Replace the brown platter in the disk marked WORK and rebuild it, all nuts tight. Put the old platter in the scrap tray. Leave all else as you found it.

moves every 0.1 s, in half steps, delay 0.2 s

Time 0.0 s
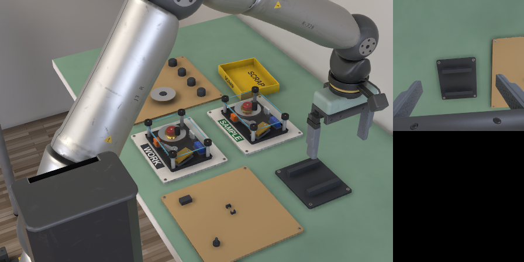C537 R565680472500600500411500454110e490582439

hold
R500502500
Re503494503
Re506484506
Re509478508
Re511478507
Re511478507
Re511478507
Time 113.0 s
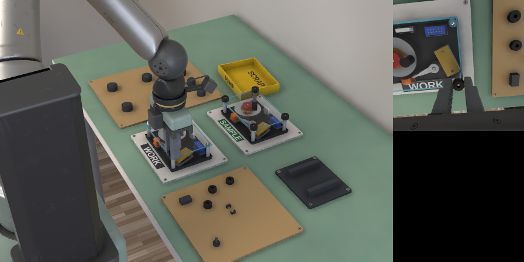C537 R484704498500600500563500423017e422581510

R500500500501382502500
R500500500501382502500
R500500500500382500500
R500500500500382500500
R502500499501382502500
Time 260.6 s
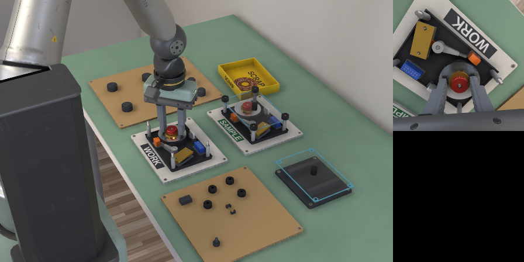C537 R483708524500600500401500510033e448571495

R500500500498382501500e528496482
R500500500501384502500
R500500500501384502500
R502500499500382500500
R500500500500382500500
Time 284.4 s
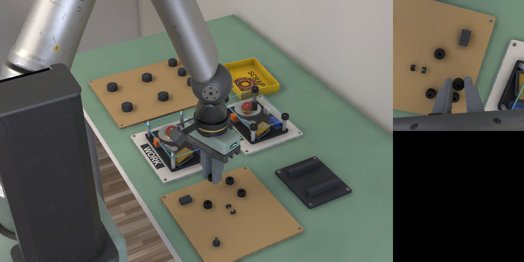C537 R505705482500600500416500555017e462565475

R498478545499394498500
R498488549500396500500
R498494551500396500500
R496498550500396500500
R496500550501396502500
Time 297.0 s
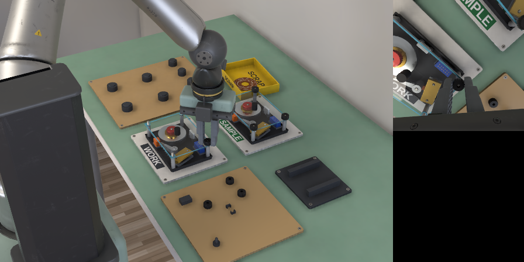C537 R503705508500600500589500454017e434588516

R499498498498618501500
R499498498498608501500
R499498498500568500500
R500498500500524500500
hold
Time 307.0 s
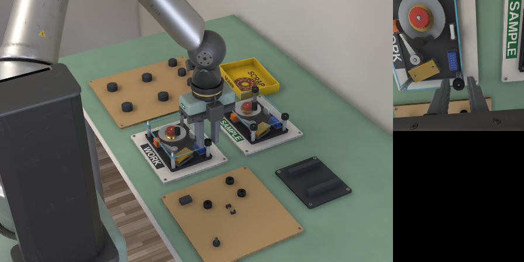C537 R503704508500600500578500562025e444578505

R500500500500390500500
R500500500500390500500
R500500500500388500500
R500500500500388500500e525488473
R500500500500390500500
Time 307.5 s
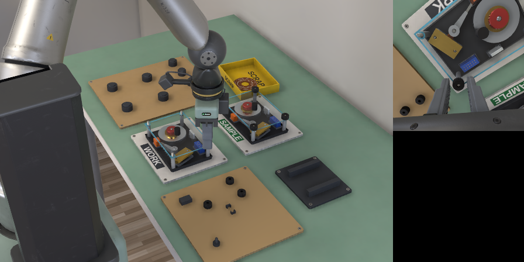C537 R503704508500600500485500599025e452572495

R500500500498390501500
R501500497500390500500
R500500500501390502500
R500500500500390500500
R500500500500390500500
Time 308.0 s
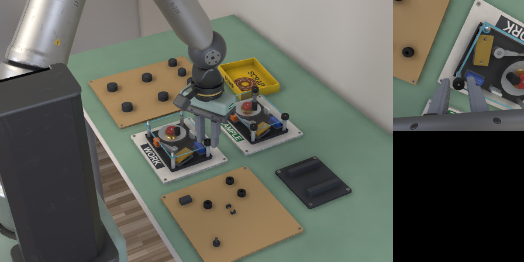C537 R503704508500600500406500535025e459570487

R499500498500390500500
R500500500500388500500
R500500500500390500500
R500500500500390500500
R500500500501390502500
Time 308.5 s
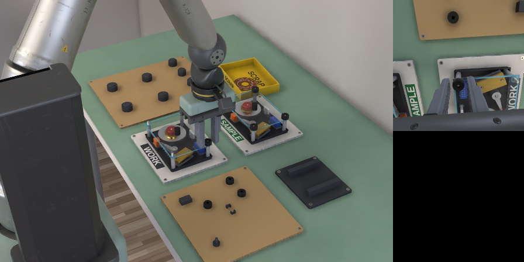C537 R503704508500600500424500435025e466568479

R500500500501390502500
R500500500500398500500e516502480
R500500500500436500500
R498500501500478500500
R500500500
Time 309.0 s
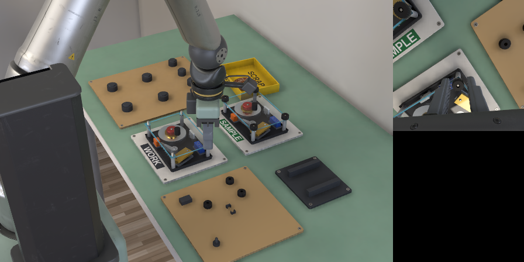C537 R503704508500600500512500401025e471569473

hold
hold
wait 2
R500502500
hold
hold
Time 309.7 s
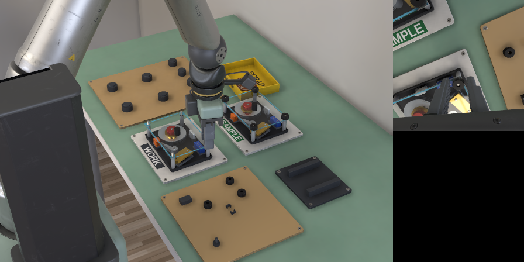C537 R503704508500600500515500401025e471569473

hold
R500500500500510500485
R500500500500526500500
R500500500500562500500
R500500500500598500500
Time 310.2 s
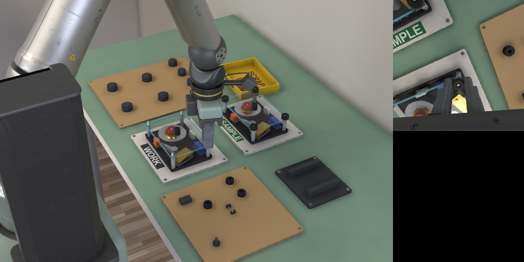C537 R503705508500600500506500400017e471569474

R500500500500614500493
R500500500500616500500
R500500500500616500500
R499500498498616501500
R499500498498616501500
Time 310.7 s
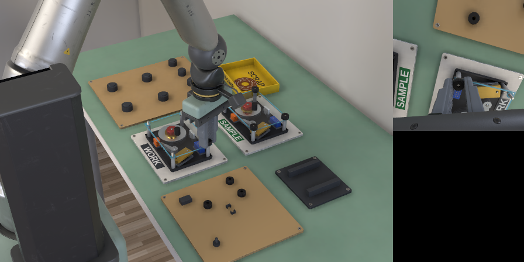C537 R503705508500600501418500443017e465569481

R499500498498614501500
R499500498498616501500
R499500498498616501500e467510539
R499500498498616501500
R499500498498616501500
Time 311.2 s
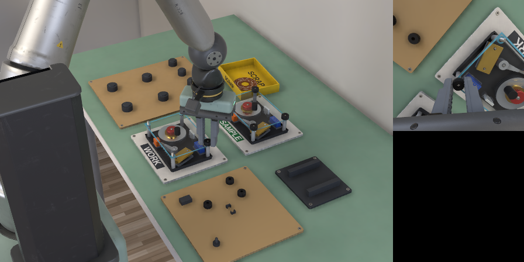C537 R503705508500600501412500548017e457570489

R499500498500616500500
R499500498499616498500
R499500498498616501500
R499500498498616501500
R500500500498616501500
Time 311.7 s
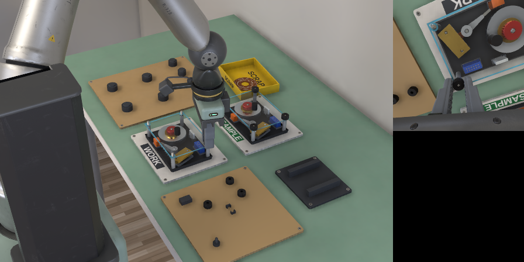C537 R503705508500600501504499600017e449574499

R500500500499616498500
R500500500499616498500
R500500500498616501500
R500500500500616500500
R500500500499616498500e465536539
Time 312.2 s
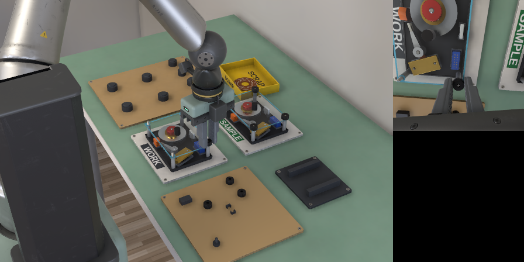C537 R503705508500600500591500541016e441581508

R500500500497616499500
R500500500500616500500
R500500500500618500500
R499500498500618500500
R500500500499618498500
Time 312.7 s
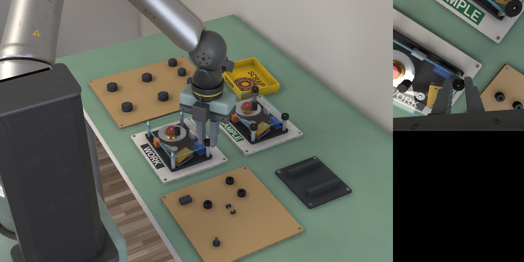C537 R503705508500600500578500438017e433590518

R500500500499612498500e475538525
R500500500500586500500
R500500500500552500500
R500502500500526500500
hold
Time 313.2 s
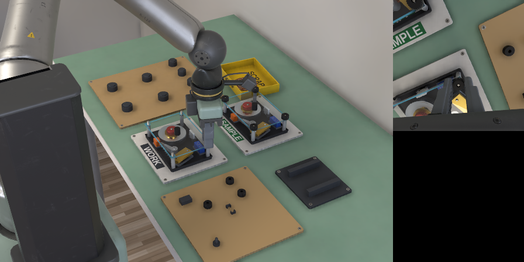C537 R503705508500600500504500400017e428597523

hold
R500502500498500501510
hold
hold
hold
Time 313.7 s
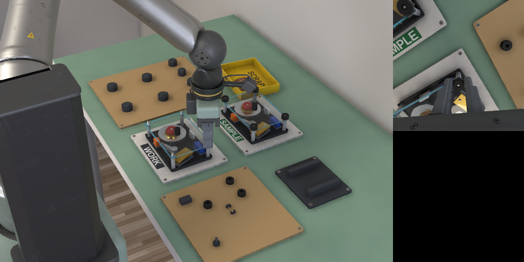C537 R503705508500600500501500400027e428598523

R499498498500492500500
R499488498500454500500
R501476497500414500500
R506472487501396502500e517454469
R513474475501392502500
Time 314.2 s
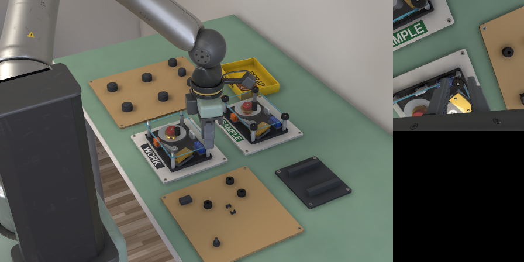C537 R503702507500600500534499406027e429593520

R521482461500392500500
R526490451500392500500
R528498446501392502500
R530504446501392502500
R527516449500392500500
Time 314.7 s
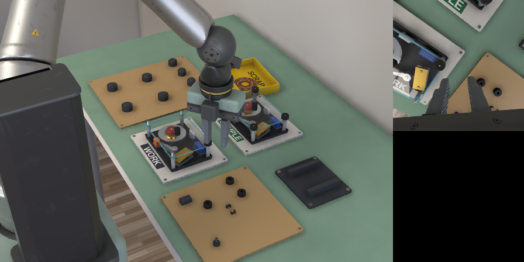C537 R509698497500600500598500480027e441581508

R521528457500392500500e563486462
R516534472500392500500e559494468
R509536484500392500500e552496468
R503528495500392500500e544494466
R499520498500400500500e533492468
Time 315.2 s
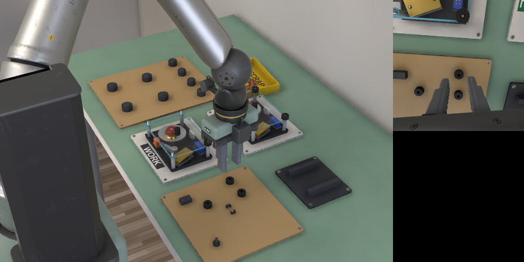C537 R514706487500600500568500574027e458577498

R500510500500438500500e519494481
R500502500500478500500e506498494
hold
R500500500
R500502500
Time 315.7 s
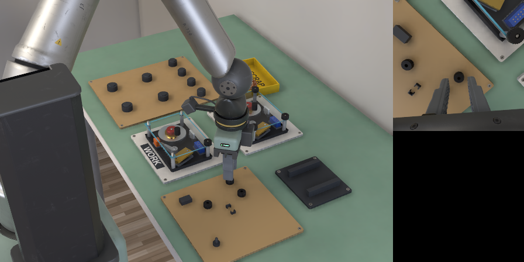C537 R514708487500600500525500597027e463575493

R500512500
R501524502
R501526502
R500520500
R500514500
hold
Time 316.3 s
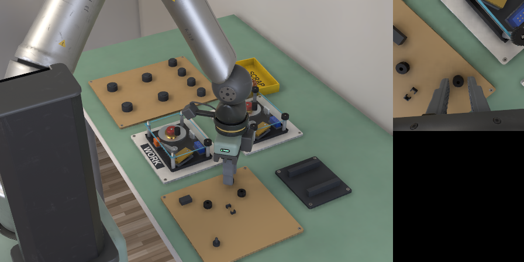C537 R514713487500600500525500597027e467578494

R500502500
hold
R500500500
hold
R500500500500500500483
hold
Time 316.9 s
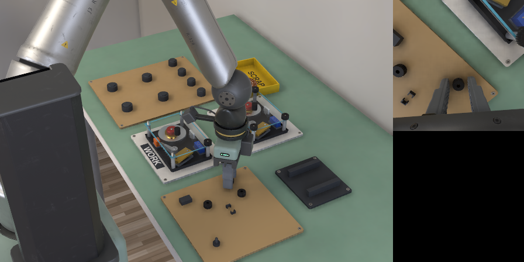C537 R514714487500600500525500597027e467579494

hold
hold
R500498500500492500492
R500488500501452502500
R500476500501408502500
R497464503500388500500
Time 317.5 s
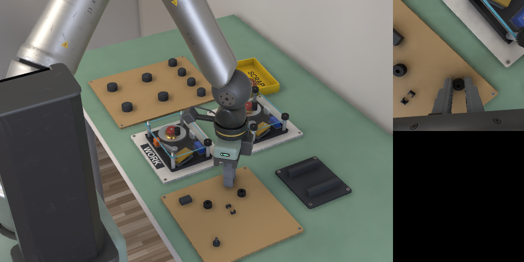C537 R514714487500600500518500598017e468577493

R491454509500386500500
R475450521500386500500
R462452532501386502500
R449462544500386500500
R445476550500384500500
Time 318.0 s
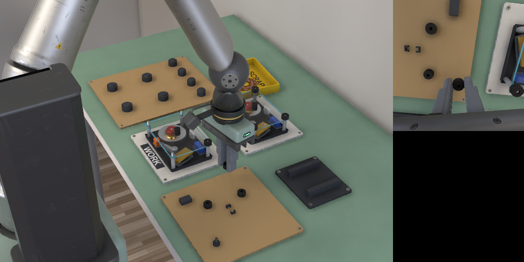C537 R511703490500600500423500564017e461567480

R440490554500384500500
R440496554501386502500
R440500554501386502500
R440500554500386500500
R440500554500386500500
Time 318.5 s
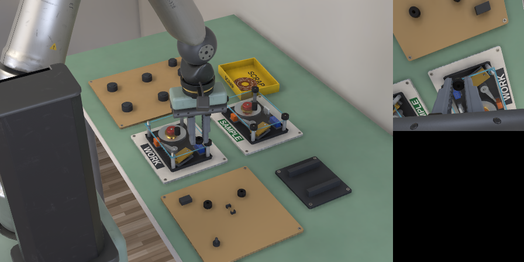C537 R495698504500600500408500460017e455563476

R438500554500386500500
R440500554501386502500e491502509
R442502553501386502500
R445504550500386500500
R453506543500386500500
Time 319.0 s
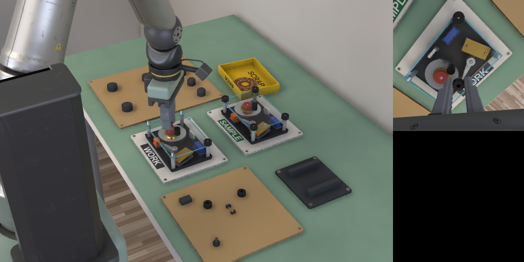C537 R478698519500600500494500400017e453563478

R467514528501386502500
R485520513501396502500
R496514506501436502500
R499504503500478500500
hold
